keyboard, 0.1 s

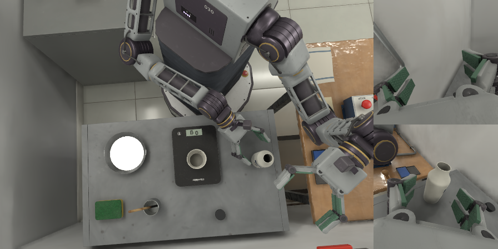R 215 980 84, 66 47 -58, -66 0 -75, 91. L 229 643 -71, -69 22 -69, -70 1 71, 112. Camera 1071, -2 98 17, 100 2 0

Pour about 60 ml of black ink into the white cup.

R> d8 f7 s8 x8
